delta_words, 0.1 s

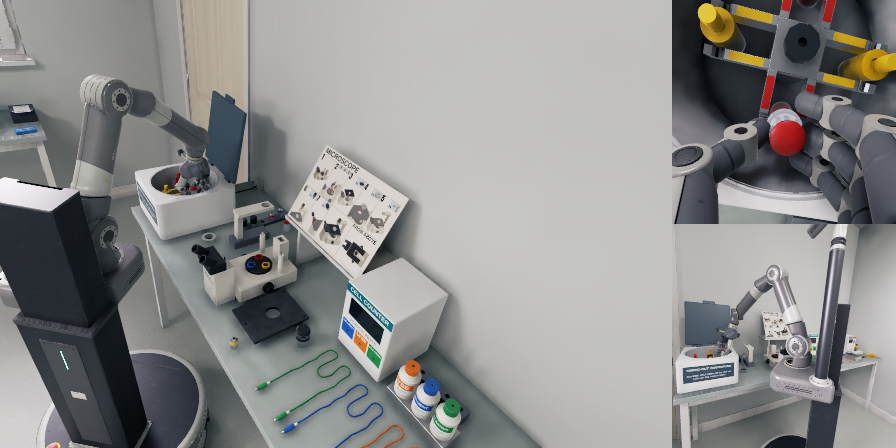R -494 893 1469, -17 96 23, 68 -5 73, 25, tips 0 -24 176, 30 18 177, 0 25 179, -30 17 177. Base. Camera 1844, 7 56 83, 99 -12 0

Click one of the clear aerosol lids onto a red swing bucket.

R left 2 down 3 away 2 tipnear 3 tipright 2 close 15t500505499i500500500m500490497r500500500 B500500500
